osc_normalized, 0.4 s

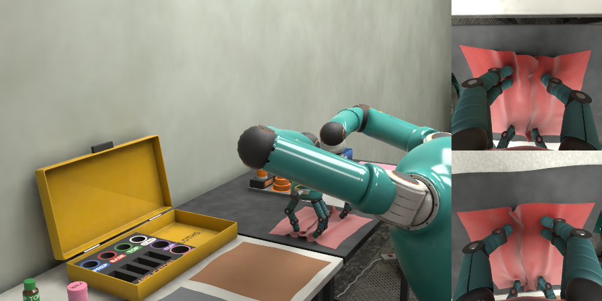R 364 -64 18, -3 0 -100, -100 4 3, 46, tips 0 -32 146, 12 30 147, -12 31 147. L 371 105 20, -2 0 -100, 100 -5 -2, 46, tips 0 32 145, 12 -31 147, -12 -31 147. Base. Camera -220 1384 597, 54 -81 -24, -84 -55 -3

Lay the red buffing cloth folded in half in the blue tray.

[-0.001, -0.005, -0.012, 0.000, 0.000, 0.000, 0.33, 0.000, 0.013, -0.004, 0.000, -0.007, 0.001, 0.000, -0.013, -0.003, -0.001, -0.001, -0.016, 0.000, 0.000, 0.000, 0.32, 0.000, -0.016, -0.005, 0.000, 0.011, -0.003, 0.000, 0.014, -0.003, 0.000, 0.000, 0.000]
